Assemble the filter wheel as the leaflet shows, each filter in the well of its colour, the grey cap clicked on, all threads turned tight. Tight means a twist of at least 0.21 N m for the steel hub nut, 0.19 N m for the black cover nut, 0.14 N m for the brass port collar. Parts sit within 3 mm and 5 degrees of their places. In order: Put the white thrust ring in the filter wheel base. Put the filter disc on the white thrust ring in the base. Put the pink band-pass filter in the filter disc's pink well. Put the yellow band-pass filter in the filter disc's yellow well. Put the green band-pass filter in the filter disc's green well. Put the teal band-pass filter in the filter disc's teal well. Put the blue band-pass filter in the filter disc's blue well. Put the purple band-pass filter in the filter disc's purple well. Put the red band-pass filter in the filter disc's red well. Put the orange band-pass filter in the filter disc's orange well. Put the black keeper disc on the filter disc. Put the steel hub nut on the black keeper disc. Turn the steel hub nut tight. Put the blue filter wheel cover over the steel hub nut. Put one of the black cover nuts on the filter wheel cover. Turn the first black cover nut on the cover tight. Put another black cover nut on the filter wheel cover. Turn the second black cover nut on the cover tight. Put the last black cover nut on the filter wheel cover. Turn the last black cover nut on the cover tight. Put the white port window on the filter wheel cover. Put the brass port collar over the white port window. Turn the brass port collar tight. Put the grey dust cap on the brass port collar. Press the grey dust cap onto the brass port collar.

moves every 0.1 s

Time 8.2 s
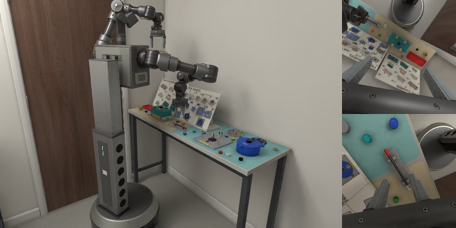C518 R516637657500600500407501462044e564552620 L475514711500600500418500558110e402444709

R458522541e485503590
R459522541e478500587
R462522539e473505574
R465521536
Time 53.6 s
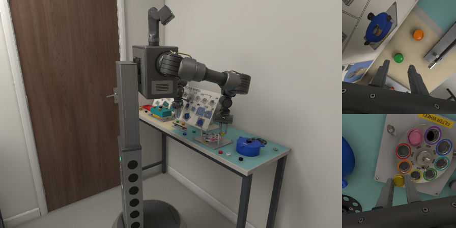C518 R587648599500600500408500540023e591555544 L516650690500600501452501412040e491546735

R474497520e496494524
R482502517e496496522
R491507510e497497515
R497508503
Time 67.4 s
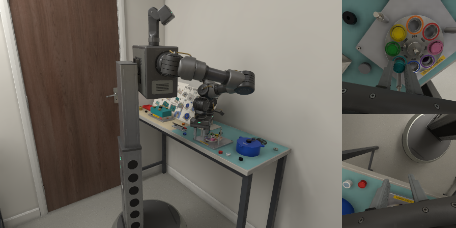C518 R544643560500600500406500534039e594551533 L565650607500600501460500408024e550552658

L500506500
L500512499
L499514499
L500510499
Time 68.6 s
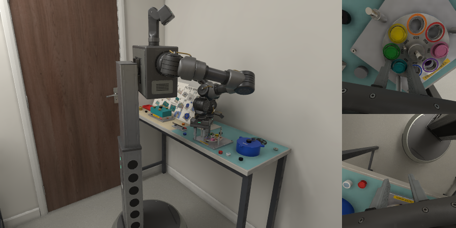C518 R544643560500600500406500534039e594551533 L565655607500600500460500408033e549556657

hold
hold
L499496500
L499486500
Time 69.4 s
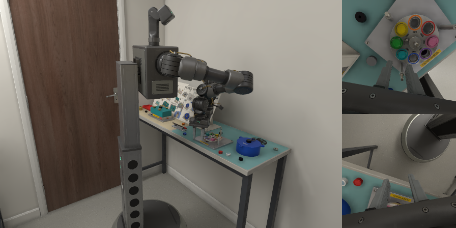C518 R543643565500600500406500534039e593552538 L563639610500600500460500408029e551546663

R489503547 L481471539e497465538
R487503553 L476486549e491478546
R486504554 L473496554e485491552
R486504554 L472501556e480497556
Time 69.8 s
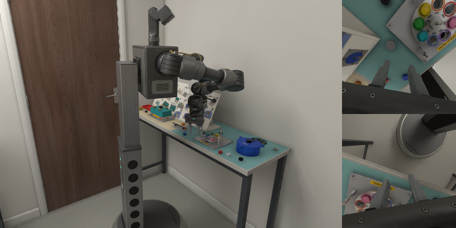C518 R538645585500600500406500533039e588553557 L554634629500600500460500408039e548537679

R486504554500499500500 L472501556e476498556
R486504554 L472501555500500500500e472499555
R486504554 L473501555e469497552
R487505554 L473501555e463501553
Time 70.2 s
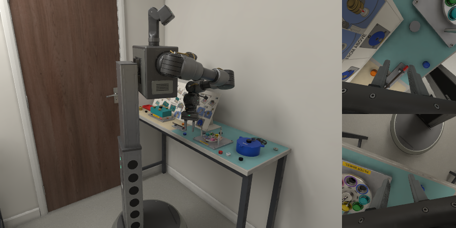C518 R532647606500600499405500533039e579554574 L543634650500600500460500408039e537536701

R487504552 L473501555
R488504548 L472501556
R490505539 L472502556
R494507526 L472501555
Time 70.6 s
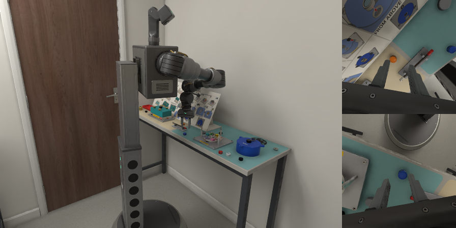C518 R527649623500600499405500533039e569555586 L532634672500600500460500408039e518536721

R497507513 L473501554
L473500554
L473501554e437493532
R500500499 L473501555
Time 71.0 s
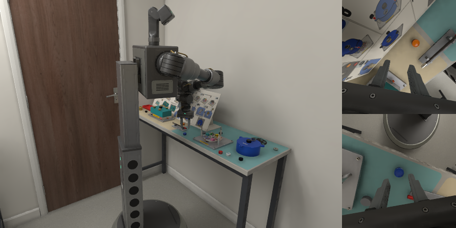C518 R527650625500600500405500533039e567557588 L521635693500600500460500408039e494535735

L473501555
L472500556
L472500556
L473501555
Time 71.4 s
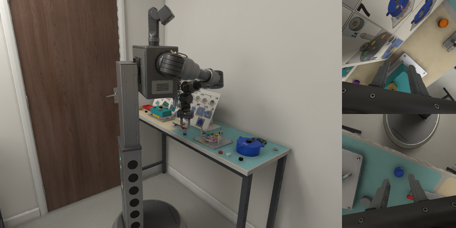C518 R527650625500600500405500533039e567557588 L510635715500600499460500408039e469534742

L473501554
L473501554
L473501555
L473501555
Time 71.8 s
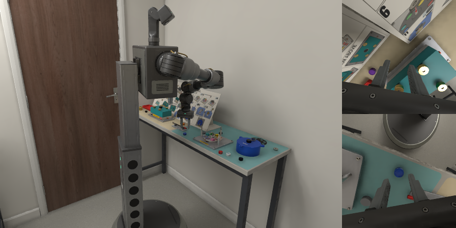C518 R527650625500600500405500533039e567557588 L499636736500600499460500408039e450533742

L473502555
L473504554
L475510551
L480522540
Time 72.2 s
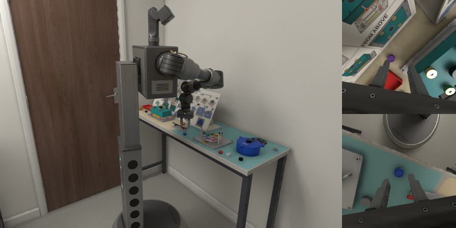C518 R527650625500600500405500533039e567557588 L489638756500600499460500408039e441534741

L486532529
L493533515
L498526506
L500515500
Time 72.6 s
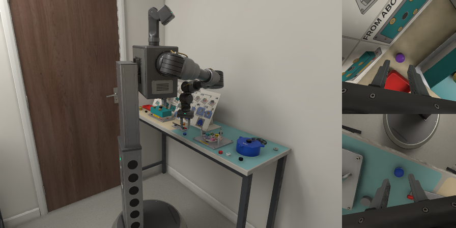C518 R527650626500600500405500533039e567557588 L486650762500600499460499408039e446537741

hold
hold
hold
R500507500500499500500
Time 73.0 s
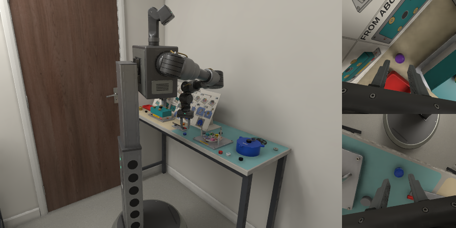C518 R527650625500600500405500532039e567557588 L486651762500600500460500408039e447538741

R500515500
R500521499500499500500
R500522499
R499520500e495519495
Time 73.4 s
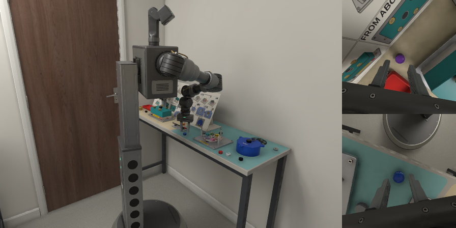C518 R527658625500600500405500531039e566562587 L486651762500600500460500408039e447537741

R500516500e496518494
R500510499
hold
hold
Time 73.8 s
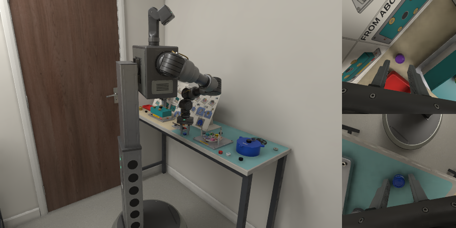C518 R527661625500600500405500531039e564567586 L486651762500600500460500408039e447537741

R500499500500500500478
hold
hold
hold
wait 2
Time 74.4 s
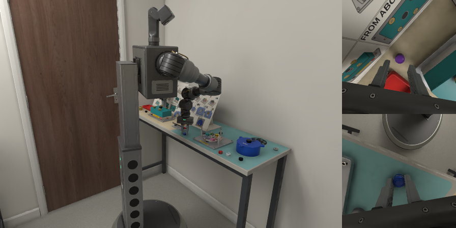C518 R527661625500600500405500531024e564566586 L486651762500600500460500408039e447537741

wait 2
R500494499
R501489496500500500490
R504486485500498500500
R506486472500495500500
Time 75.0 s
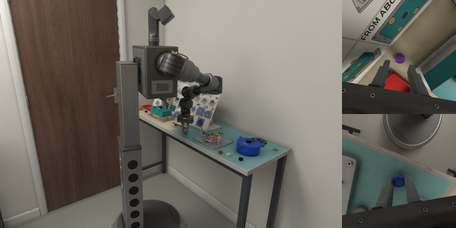C518 R527658624500600500405500531024e567565585 L486651762500600500460500408039e447537741

R513486460500493500500
R521486455500492500500 L500499499
R532487459500491501500
R541487467500491500500e531479461
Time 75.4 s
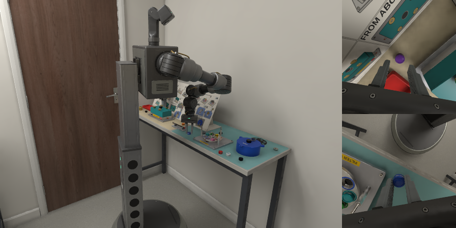C518 R535653608500600500402500521024e578561572 L486651762500600500460500408039e447537741

R548488476500491500500e528476462
R550489483499491500500
R547492489499492500500
R540496493500494500500
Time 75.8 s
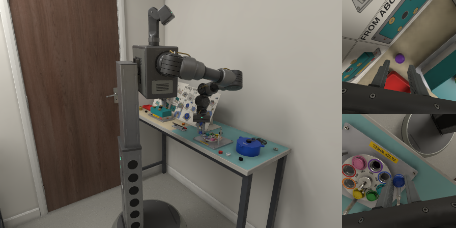C518 R554648601500600500400500509024e588552559 L486651762500600500460500408039e447537741

R525502496
R513507498
hold
hold
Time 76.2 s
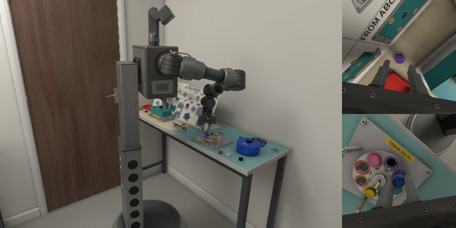C518 R561650600500600500400500506024e589552555 L486650761500600500460500408039e447537741

R500500501
hold
hold
R499505499
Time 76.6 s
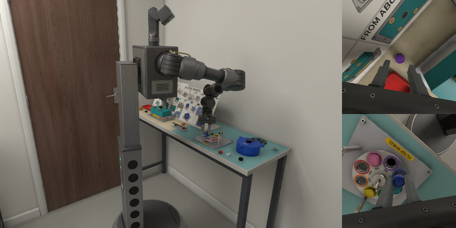C518 R561650600500600500400500506024e589552555 L486651762500600500460500408039e447537741

R499509499
R499511499
R500509500500499500500
R500506500
